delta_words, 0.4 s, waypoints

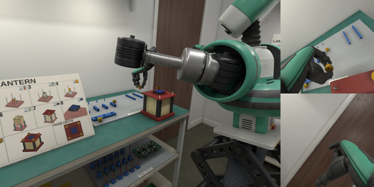R 400 87 1273, -40 76 51, -47 -65 60, 72, tips 16 -12 123, 15 106 123, 6 44 74, -10 40 66, -21 39 59. L 9 249 941, 0 100 1, 78 0 -63, 17, tips 15 -30 124, 24 -62 126, 6 -63 125, -10 -43 56, -22 -42 51. Base. Camera 416, 1 30 95, 100 -4 0

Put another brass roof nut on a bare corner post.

R up 1 close 1t500500500i500499501m500500500l500499501 L right 17 up 17 near 21 tipnear 1 ccw 17 close 15t502481493i498511496m500509496r500500500l500500500 B500500500
